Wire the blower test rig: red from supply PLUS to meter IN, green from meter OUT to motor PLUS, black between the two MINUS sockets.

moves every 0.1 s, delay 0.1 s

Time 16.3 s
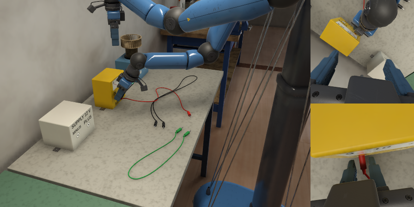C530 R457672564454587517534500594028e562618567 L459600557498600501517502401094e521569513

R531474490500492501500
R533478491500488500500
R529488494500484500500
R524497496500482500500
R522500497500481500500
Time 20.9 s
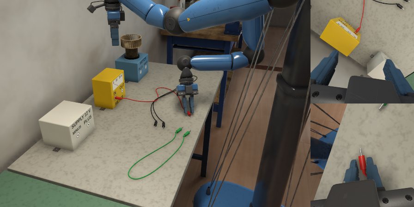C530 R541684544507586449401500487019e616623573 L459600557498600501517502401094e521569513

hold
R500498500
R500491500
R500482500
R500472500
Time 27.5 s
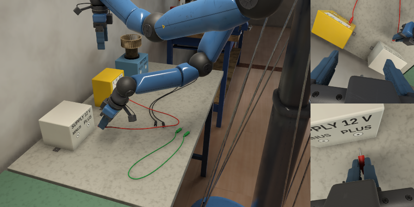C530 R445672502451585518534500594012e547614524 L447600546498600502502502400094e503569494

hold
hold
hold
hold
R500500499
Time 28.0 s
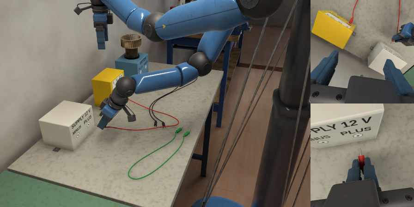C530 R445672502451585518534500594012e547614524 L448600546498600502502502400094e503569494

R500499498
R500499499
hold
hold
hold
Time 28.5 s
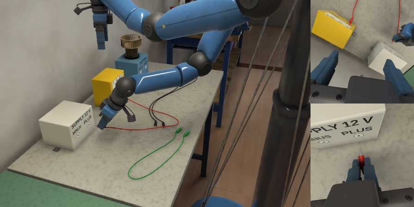C530 R445672502451585518534500594012e546614524 L448600546498600502502502400094e503569494

R493501503
R486503506
R486502506
R488501505500500501500
R490500504
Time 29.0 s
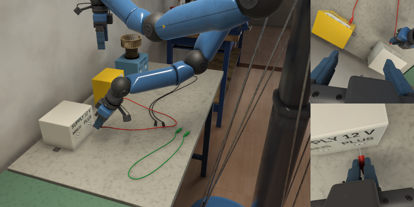C530 R440673504451585518534500594012e542612524 L448600546498600502502502400094e503569494

R492499504
R492499503
R490499504500500501500
R489498504501500502500
R488498504501500503500
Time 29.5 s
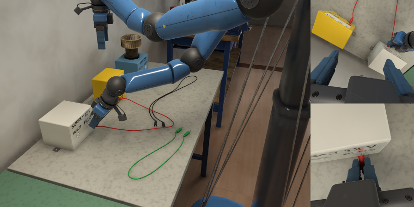C530 R436673505450585518534500594011e538609523 L448600546498600502502502400094e503569494

R486497505501501504500
R485496505501500504500
hold
R485496505501500504500
hold
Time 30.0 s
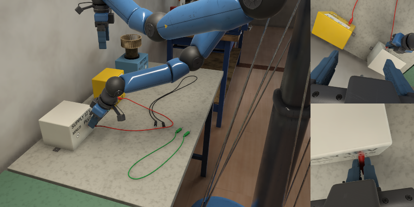C530 R435673506450585519534500594011e536608523 L449599546498600502502502400094e504569494

hold
R490497503500500503500
R494498502500500502500
R498499501500500501500
R501500500500500500500
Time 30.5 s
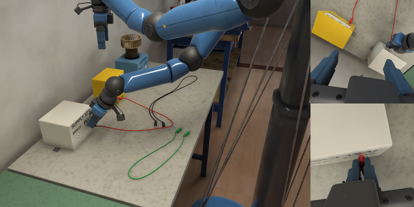C530 R434673506450585518534500594011e537608523 L448600546498600502502502400094e503569494

R502500500
R502500500500500500500
hold
hold
R502500500500500499517
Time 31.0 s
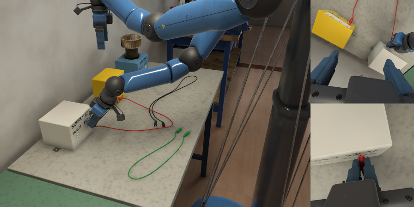C530 R434673506450585518534501594011e537609523 L447600546498600502502502400094e503569494

hold
hold
hold
hold
hold
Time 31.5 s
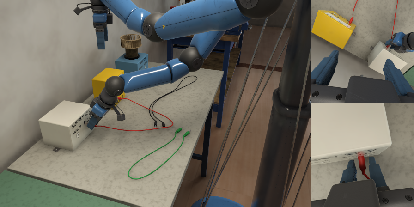C530 R435673506451585518534500594028e537609523 L448600546498600502502502400094e503569494

R501498499
R507491497
R516484496
R527476502
R535472512500501500500
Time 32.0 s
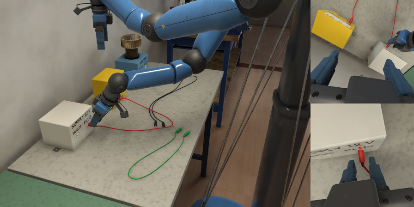C530 R440668505451585518534500594028e541611524 L447600546498600502502502400094e503569494

R536478527500502500500
R532487539500502500500
R530492545500502500500
R529493547500503499500
R528493546
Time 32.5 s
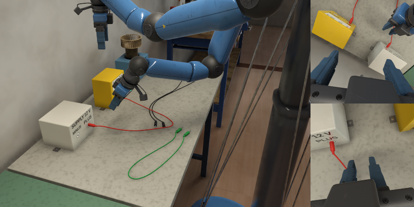C530 R458659523451585519537501593028e561621533 L448600546498600502502502400094e503569494

R529492546501502500500
R530492546501502500500
R530492545500503499500
R529492545
R528492545500502499500
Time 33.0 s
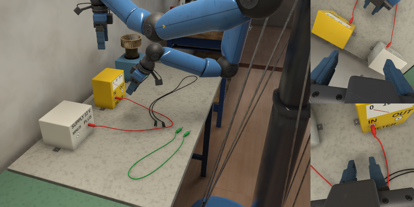C530 R475654548453586520540501591028e578625541 L448600546498600502502502400094e503569494

R529493546501503499500
R529493546
R529492545500502500500
R529492545500503500500
R529492545
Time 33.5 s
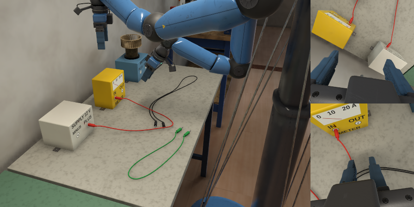C530 R491650573454586522544501590028e591625541 L448600546498600502502502400094e503569494

R529492545501502499500
R529492545500503499500
R527493543
R522494535
R516496525501502499500
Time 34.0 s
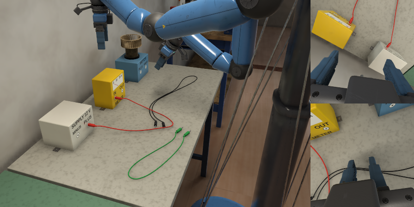C530 R507646597455586523547501588028e592625537 L448600546498600502502502400094e503569494

R508498514
R502499504
R500499500500500500500
hold
hold
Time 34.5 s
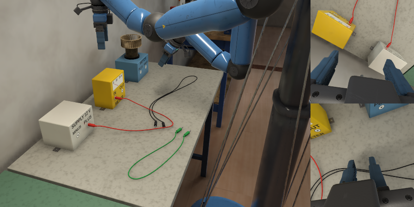C530 R510645602456587524548500588028e590625538 L448600546498600502502502400094e503569494

B500500499
B500497490
B500493475
B499488458
B499484445
B499482439
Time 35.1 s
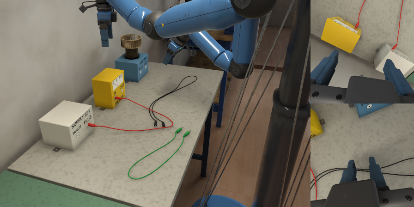C530 R519644609458587527554500584028e595625541 L453600558499600502495502400094e505569503

B499482440
B499484446
B499488458
B499493474
hold
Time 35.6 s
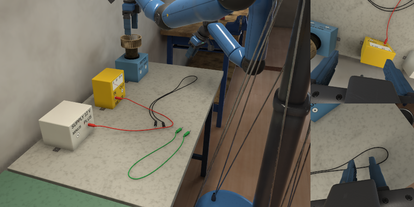C530 R551645633464587535571501571028e609625548 L476600598499600501474501404094e514568530

hold
hold
hold
hold
hold
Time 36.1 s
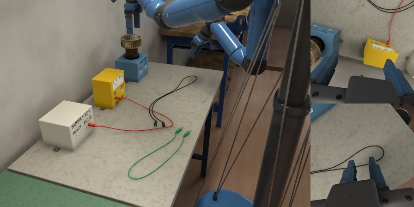C530 R552645632465587536572500570028e610625548 L476600598499600502472502404094e514569532

hold
hold
hold
hold
L497509494501498499460
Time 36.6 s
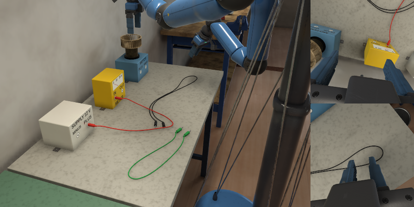C530 R553645633465587536572500570028e611625548 L477600599499600502472502404094e515569532

L496520488501495498460
L494532480501492498460
L491539474502491497460
L491543471503490496460
L492543469503489496467
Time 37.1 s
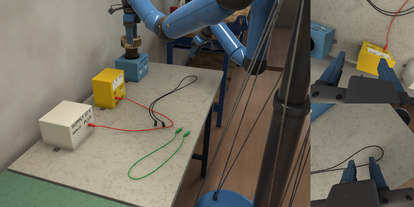C530 R553645633465587536572500570028e610625548 L474613591502600504483505402061e514581524

L495542467503489496500
L498540466502489496500
L502538465502489496500
L505537463502488496500
L507536462502488496500
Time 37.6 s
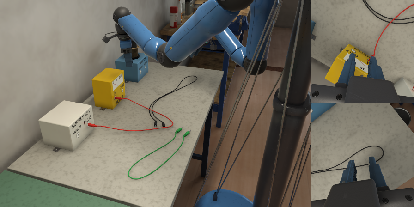C530 R553645633465587536572500570028e610625548 L472636572508599511505510401028e516600507

L509534461502488495500
L513531459502488495500
L517529459502488494500
L520527459502488494500
L522524459501488494500
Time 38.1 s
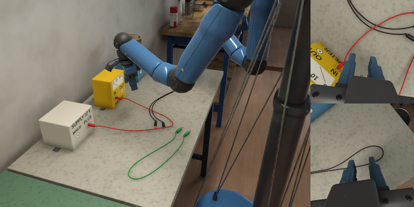C530 R553645633465587536572500570028e610625548 L478655550515597518529513405028e526615487

L526521459501488494500
L529519460501488494500
L532516461501487493500
L535512462501487492500
L538508463501487492500
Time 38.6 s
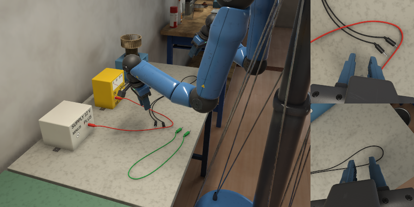C530 R553645633465587536572500570028e610625548 L492666528521595525552511415028e544624467

L540505465501488492500
L542502467501488492500
L541499470500488492500
L534498477500490494500
L524498485501493496500
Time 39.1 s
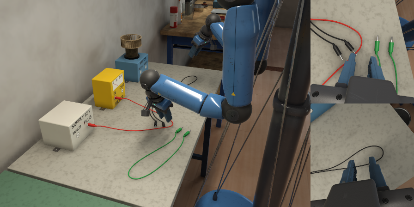C530 R553645633465587536572500570028e610625548 L514668508528590532572503431028e568624452

L512499492
L503500498500499499500
hold
hold
L503509504500500500491
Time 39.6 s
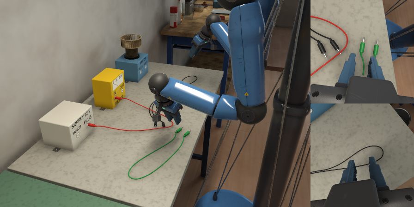C530 R553645633465587536572500570028e610625548 L521668504529589535577500436028e576622449

L507519508
L510527511
L510531512
L507527509
L503519504
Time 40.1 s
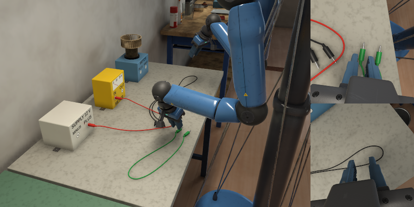C530 R553645633465587536572500570028e610625548 L525679509529589535577500436019e576622447

L500509501
hold
hold
L500500500500500500481
hold
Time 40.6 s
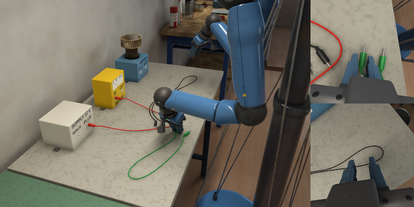C530 R553645633465587536572500570028e610625548 L525684510529589535577500436019e575622446

hold
hold
hold
hold
L500499500
L500494500
